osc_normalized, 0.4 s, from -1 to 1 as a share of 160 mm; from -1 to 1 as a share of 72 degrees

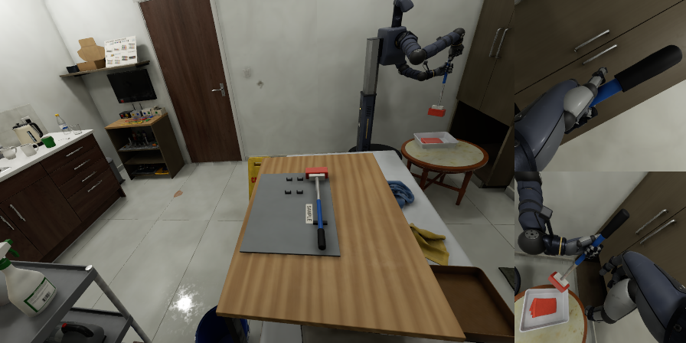R 355 -310 1175, 6 9 -99, 55 83 10, 41, tips 15 8 124, 15 85 125, 7 43 74, -10 40 66, -21 39 60. L 463 -195 1113, 66 -70 26, -72 -69 -6, 0, tips 65 -97 78, 22 -39 60, 5 -39 53, -12 -38 48, -28 -38 58. Base. Camera -731 -2403 1583, -20 84 -51, 98 14 -14

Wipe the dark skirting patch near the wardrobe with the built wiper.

[0.003, 0.003, 0.002, 0.000, 0.000, 0.000, 0.13, 0.000, 0.000, 0.000, 0.000, 0.000, 0.000, 0.000, 0.000, 0.000, 0.000, 0.000, 0.000, 0.000, 0.000, 0.000, -0.001, 0.002, 0.001, 0.000, 0.000, 0.000, 1.00, 0.000, 0.000, 0.000, 0.000, 0.000, 0.000, 0.000, 0.000, 0.000, 0.000, 0.000, 0.000, 0.000, 0.000, 0.000, -0.003, 0.000, 0.149]
